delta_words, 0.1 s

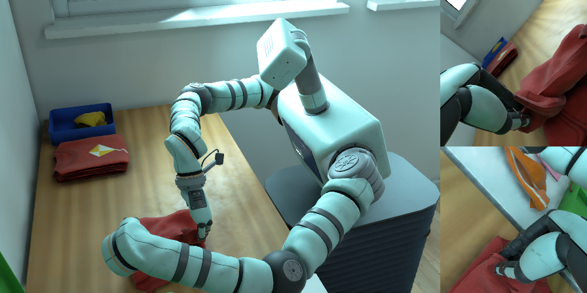R -41 677 717, -5 98 19, 28 19 -94, 3, tips 13 27 105, 18 42 105, 5 43 105. L -183 677 675, -8 95 29, 27 30 -91, 1, tips 12 -30 105, 14 -45 105, 2 -42 106. Base. Camera 1536, 0 53 85, 100 0 0

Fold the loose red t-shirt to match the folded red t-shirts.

R right 3 down 15 near 11 tipaway 0 close 3t503524491i499488494m500492496 L right 3 down 15 near 11 tipaway 1 close 1t503476490i502513494m502508496 B500500500
